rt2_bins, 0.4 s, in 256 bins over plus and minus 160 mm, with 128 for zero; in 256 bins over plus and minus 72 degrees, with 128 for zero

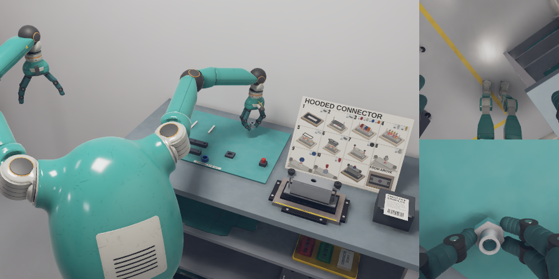R 313 -719 72, 0 0 -100, 9 100 0, 23, tips 0 -20 145, 12 19 147, -12 19 146. L 553 98 273, 0 0 -100, 0 -100 0, 126, tips 0 75 145, 12 -74 147, -12 -74 147. Base. Camera -999 208 1031, 73 -40 -55, -46 -89 4

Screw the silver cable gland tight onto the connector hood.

0 81 142 175 128 128 149 239 128 128 128 128 128 128 128 128 128 128 128 128 128 128 128 0 128 128 128 128 128 128 128 128 128 128 128 128
